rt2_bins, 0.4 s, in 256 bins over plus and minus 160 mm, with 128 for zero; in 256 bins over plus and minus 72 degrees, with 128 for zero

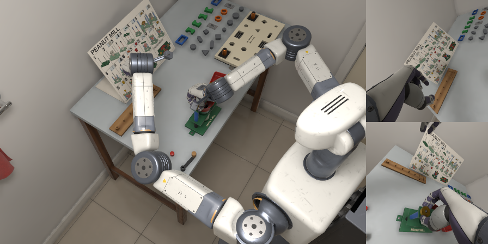R 549 -79 178, 0 1 -100, 99 -13 0, 22, tips 15 29 124, 24 66 125, 6 67 125, -10 43 56, -22 42 51. L 728 41 302, 0 1 -100, -94 33 0, 15, tips 15 -25 125, 15 -68 125, 6 -43 74, -10 -40 66, -21 -40 59. Base. Camera 45 480 1268, 38 -36 -85, -71 -70 -2

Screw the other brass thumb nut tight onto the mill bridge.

0 128 128 128 127 128 78 237 131 134 124 127 124 126 128 124 126 128 128 128 128 128 128 128 128 128 128 128 128 214 128 128 128 128 128 128 128 128 128 128 128 128 128 128 128 128 128 128
